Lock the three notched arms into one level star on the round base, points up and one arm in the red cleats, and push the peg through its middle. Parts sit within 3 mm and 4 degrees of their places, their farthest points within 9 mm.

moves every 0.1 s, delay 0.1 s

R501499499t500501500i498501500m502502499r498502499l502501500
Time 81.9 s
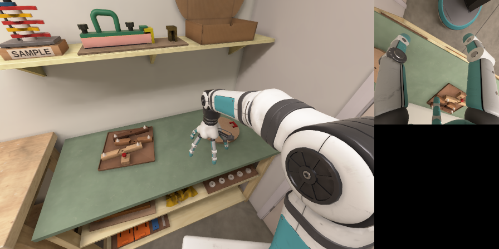C540 R523630370500600500400500509158t500410647i585472647m553573647r447573647l415472647e543532276

Rt500505501m509512492l506502502
Rt500520505i498501499m510513491l519506505
Rt500521506i497501500m509513491l519506505
Rt500518504i497501500m508512490l519506504
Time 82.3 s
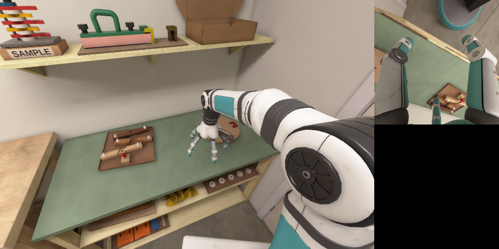C540 R523630370500600500400500509158t500427651i582473646m562585639r446574646l430477651e543532276

Rt500510501m507510491l519506502
Rl519506500
Rt500505499l519506499
Rt500505499l519506498
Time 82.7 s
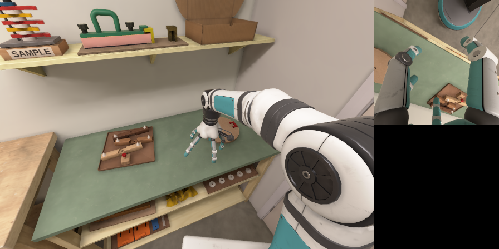C540 R523630370500600500400500509158t500438652i580474647m569595630r446574646l452484652e543532277

Rt500506499l519506497
Rt500506498l518506495
Rt500506498l518506494
Rt500507498l517506493
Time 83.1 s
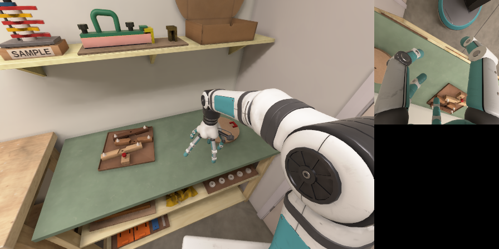C540 R523630370500600500400500509158t500446650i580474647m569595630r446574646l475492647e543532277

Rt500508498l517506492
Rt500507497l516505491
Rl515505490
R502498497l514504490
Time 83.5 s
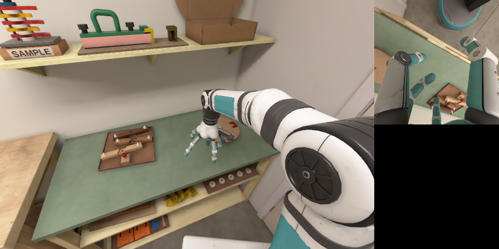C540 R523630370500600500400500509154t500455647i580474647m569595630r446574646l495498637e543532277

Rl512504491
Rl511504491
Rl511503491
hold
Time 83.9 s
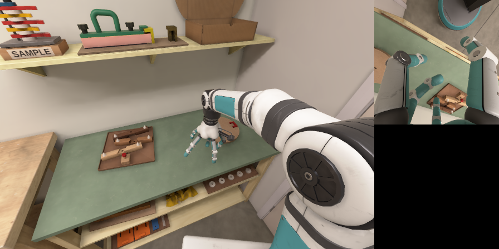C540 R523629370500600500400500509153t500455647i580474647m569595630r446574646l509503626e543532276

Rl504501496 B501500501
B506503508
B515507521
R500500501 B526512535
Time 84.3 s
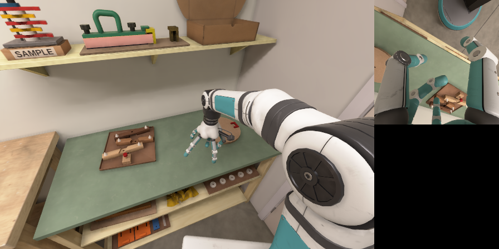C540 R523629370500600500400500509153t500455647i580474647m569595630r446574646l513504622e542532277

B534516547
B541520556
B545522562
B547524566
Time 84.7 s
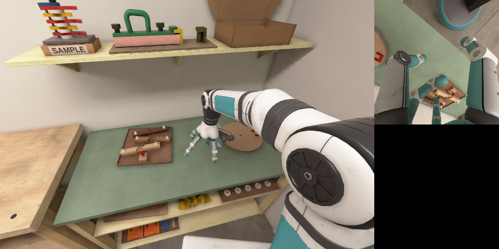C540 R523629370500600500400500509153t500455647i580474647m569595630r446574646l513504622e542532276

B546524565
B543522561
B538519555
B531515545
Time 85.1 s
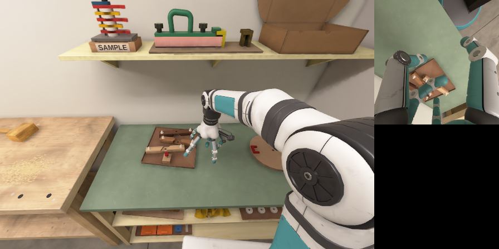C540 R523630369500600499400501509153t500455647i580474647m569595630r445575646l513504622e543532275

B523511533
B514506519
hold
hold
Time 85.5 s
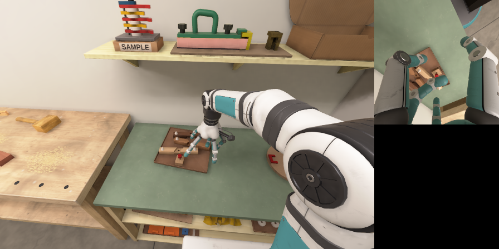C540 R523629369501600499400501509153t500455647i580474647m569595630r445575646l513504622e543532274

hold
hold
hold
hold
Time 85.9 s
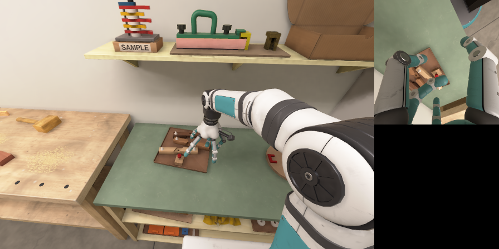C540 R523629370500600500400500509153t500455647i580474647m569595630r445575646l513504622e543532276

hold
hold
hold
hold
R499507509500497500500m501501499
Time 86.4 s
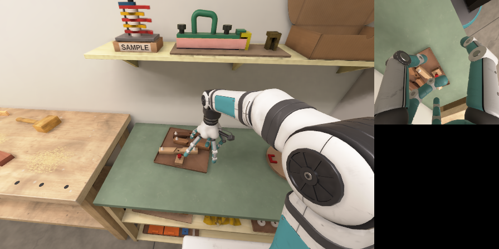C540 R523629370500600500400500509153t500455647i580474647m569595630r445575646l513504622e543532276

R498515521500493500500
R497522531500489500500m501501499
R496526537500487500500m501501498
R495529541500486500500m501502498
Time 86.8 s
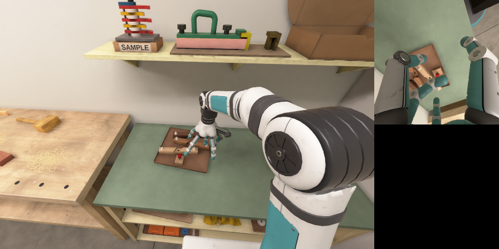C540 R521639382501600499400501494155t500455647i580474647m570596628r445575646l513504622e540537291

R495530543501486500500m501501499
R494530544501485500500m500499500
R494530543501485500500m501501499
R494531543501485501500m501501498
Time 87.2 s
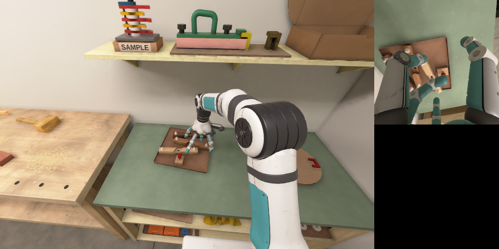C540 R519652402501600498404501472155t500455646i580474647m571597627r445575646l513504622e536549310

R494531544501485501500m500500499
R494530544501485500500m501503497
R495530543501485500500m502503497
R495529539501486500500m502503497
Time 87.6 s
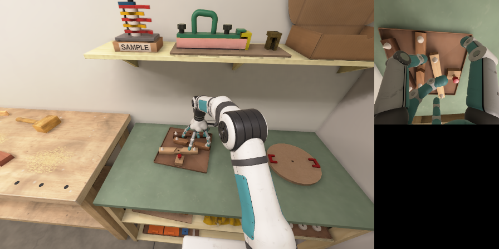C540 R516666421501600498413500451156t500456646i580474647m572599626r445575646l513504622e533567328

R496527534501488500500m502502497
R497523524502492501500
R498521514502495501500m502502497
R499517506
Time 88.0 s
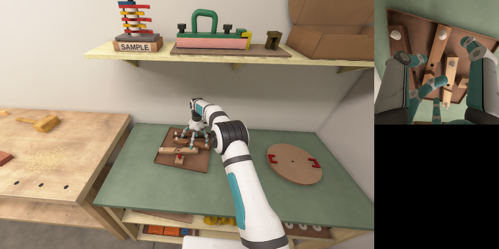C540 R515677432501600499420500440158t500456646i580474647m573600624r445575646l513504622e532583336

R500514502
R501507500
R501501499500500500500
hold
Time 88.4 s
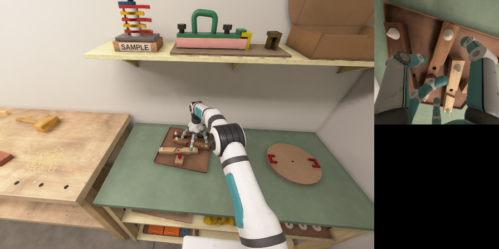C540 R515682433501600500420500440158t500456646i580474647m574601622r445575646l513504622e532586338

hold
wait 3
R502509497
R503519495
R503523495
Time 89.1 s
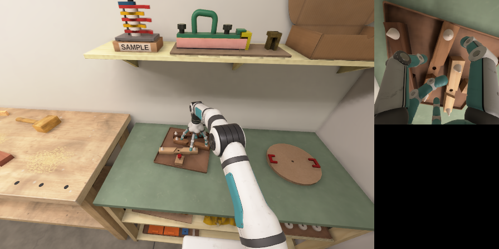C540 R515685433501600499420500440158t500456646i580474647m574601622r445575646l513504622e532588338

R502520497
R502517498501500500500
R502514499
R502510501
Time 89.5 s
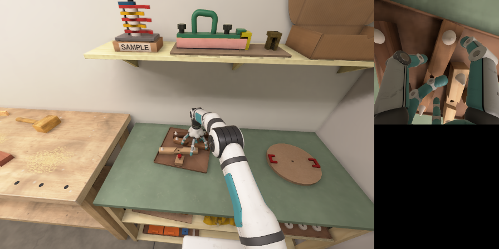C540 R515693432501600500420501440158t500456646i580474647m574601622r445575646l513504622e532591339

R502507502
R501504501
R501500499
hold
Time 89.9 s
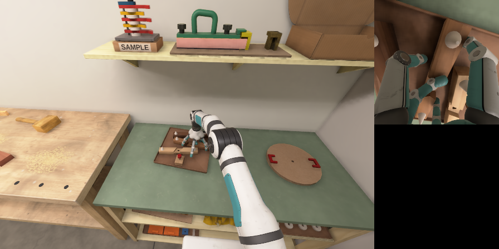C540 R516696433501600500420501440158t500456646i580474647m574601622r445575646l513504622e532593340

Rl500501501
Rl500500501
hold
Rt500508501
Rt500503503
Rt500504503
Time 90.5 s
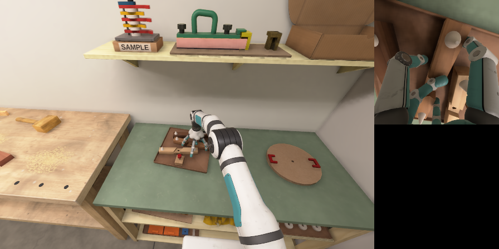C540 R516696433501600500420501440156t500460648i580474647m574601622r445575646l513504622e532593340

Rt500505502
Rt500508500
Rt500510499
Rt500510499
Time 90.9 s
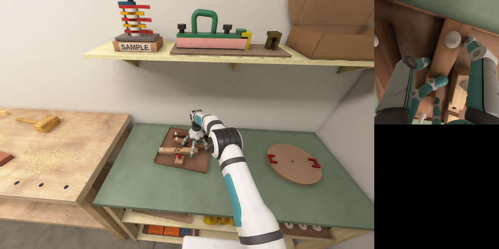C540 R516696433501600500420501440151t500468649i580474647m574601622r445575646l513504622e532593340

Rt500510498
Rt500510498
Rt500511497i499498500
Rt500512496i499497500r499500499
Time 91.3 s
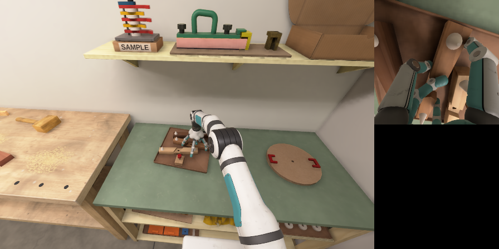C540 R516696433501600500420501440147t500475649i580476647m574601622r446576645l514504622e532593340

Rt500514495i498495500r498499499
Rt500515493i498494499r497498499l499500500
Rt500516492r497494501l499500501
R501495499t500517491r498492503
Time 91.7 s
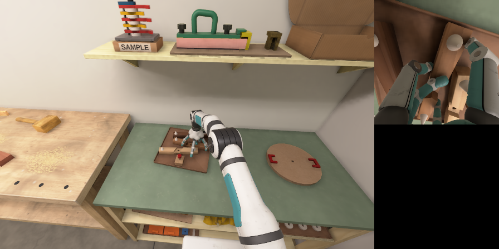C540 R516696433501600500420501440146t500478648i581477646m574601622r446578644l514505621e532593340

R501490499
R501485499
R501483499
R501479499
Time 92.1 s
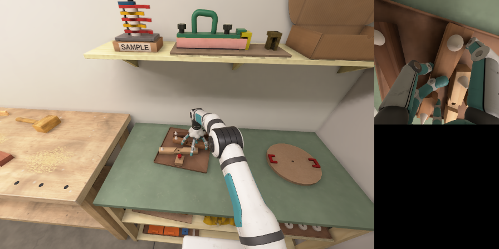C540 R516692433501600500420501440145t500478648i581477646m574601622r446578644l514505622e532590339

R501474499
R502467498500501500500
R504464497500502500500
R510469496500506500500
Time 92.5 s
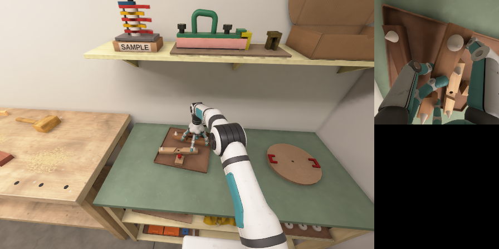C540 R516679432501600500420501441145t500479648i581477646m574601622r446578644l514505622e533583337

R515479496500509501500
R512490497500506501500
R505496498500502500500
hold
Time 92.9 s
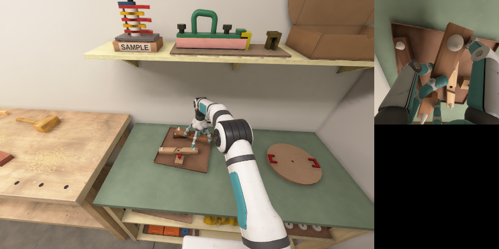C540 R520674432501600500415501448145t500479648i581477646m574601622r446578644l514505622e534580335

hold
hold
R511498496500507501500
R522498494500514501500
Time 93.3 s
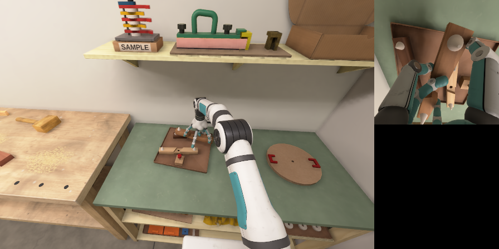C540 R522674431501600500413501451145t500479648i581477646m574601622r446578644l514505622e535579335

R529498492500517500500
R530499492500518500500
R529498492500518500500
R529498491500518500500
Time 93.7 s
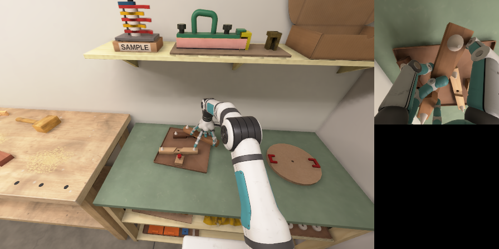C540 R534674428501600499403501476145t500479648i581477646m574601622r446578644l514505622e541574333

R530498492500518500500
R530499491500518501500
R530498491500519501500
R530498492500519500500
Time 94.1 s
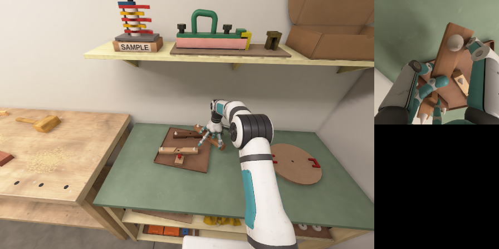C540 R546674425500600499400500504145t500479648i581477646m574601622r446578644l514505622e546571331

R530498492499518500500
R530498492499518500500
R530498492500519500500
R530499491500519500500
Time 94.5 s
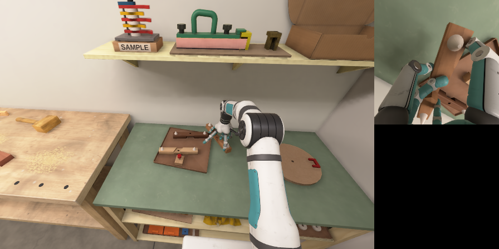C540 R559674422500600498405500532145t500479648i581477646m574601622r446578644l514505622e552569330

R530499491500518500500
R530498492500518499500
R530498492500518499500
R529499492500518500500
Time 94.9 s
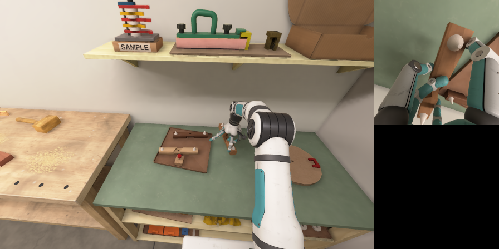C540 R571674418500600498418501557145t500479648i581477646m574601622r446578644l514505622e557567328

R530499492500519500500
R530498492500519500500
R529498491500518500500
R529499491500518499500
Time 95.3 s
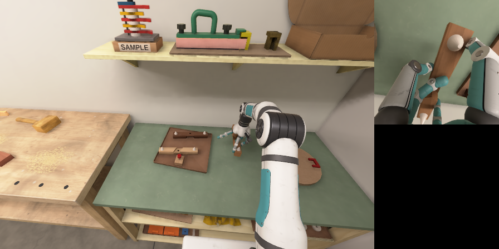C540 R584674415499600498437501578145t500479648i581477646m574601622r446578644l514505622e563567327

R530499492500518499500
R530499492500518500500
R529498492500519500500
R529498492500519499500
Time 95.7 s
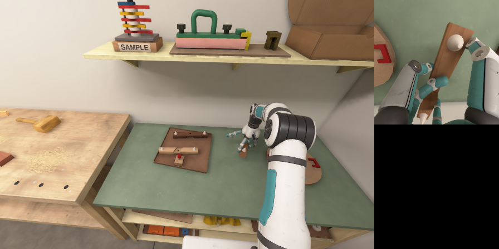C540 R597674412499600497461502592145t500479648i581477646m574601622r446578644l514505622e569567325

R529498492500518499500
R529499491500518499500
R529499491500518500500
R529498492500518500500
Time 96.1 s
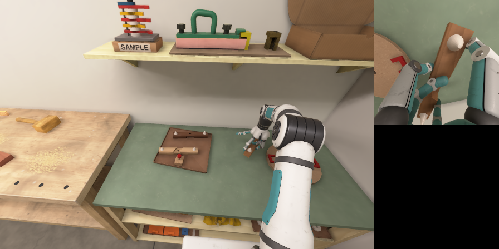C540 R609674408499600497488503599145t500479648i581477646m574601622r446578644l514505622e574569324

R529498492500519499500
R529499492500519499500
R529499492500518499500
R529499491500518499500
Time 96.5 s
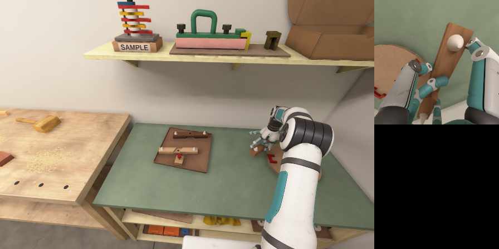C540 R622674405499600497517503599145t500479648i581477646m574601622r446578644l514505622e580571323

R529498491500518499500
R529498492500519499500
R528498493500519499500
R528499492499518499500
